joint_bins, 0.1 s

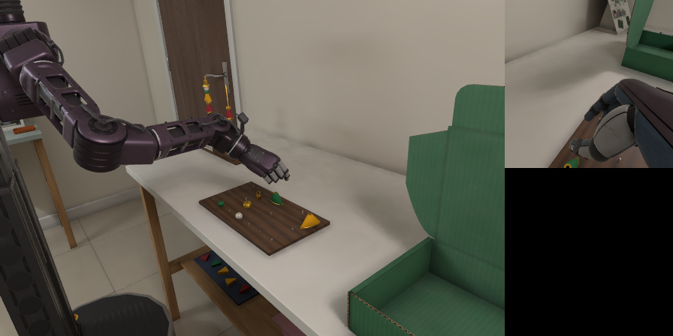R joints 19 57 -31 93 13 -60 119, 538 -415 101, 55 17 -82, 29 -96 -1, 16, tips 13 19 105, 12 60 105, 5 37 62, -8 34 55, -18 33 50. Torso joints 712. Base. Camera 110 -1112 458, 42 83 -38, 87 -48 -9

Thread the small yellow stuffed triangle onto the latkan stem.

128 125 130 117 123 126 136 51 128 128 128 128 128 128 128 128 128 128 128 128 128 128 128 129 128 128 128
